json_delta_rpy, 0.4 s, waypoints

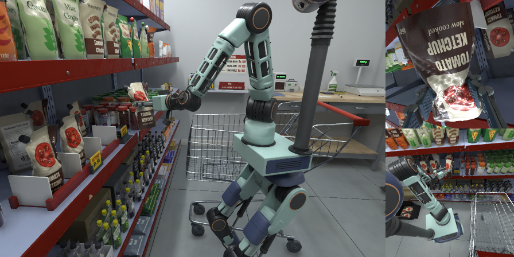R 515 -186 1111, 55 -81 -18, 83 56 1, 57. Base. Camera 546 798 1317, -24 -92 -32, -97 25 2

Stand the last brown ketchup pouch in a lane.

{"arm": {"position": {"x": 87.5, "y": 37.7, "z": -17.7}, "rotation": {"roll": -0.7, "pitch": 3.3, "yaw": 23.2}, "grip": 0.39}}
